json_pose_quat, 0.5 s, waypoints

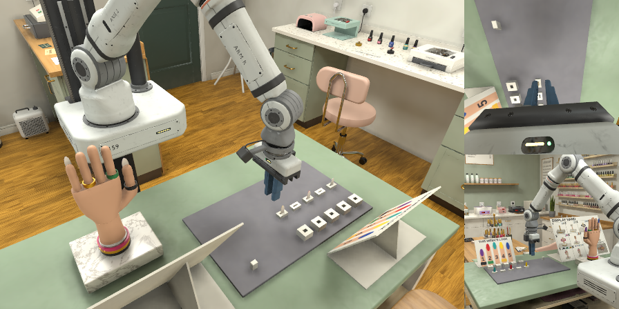R 571 205 956, -1 -1 -100, -100 1 1, 15. Base. Camera 975 -215 1478, -66 48 -58, 59 81 0
{"arm": {"position": [0.571, 0.205, 0.956], "rotation": [0.005, 0.703, -0.711, 0.000], "gripper": 0.015}, "base": [0.000, 0.000, 0.000]}

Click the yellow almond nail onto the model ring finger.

{"arm": {"position": [0.582, 0.237, 0.922], "rotation": [0.001, 0.703, -0.711, 0.000]}}
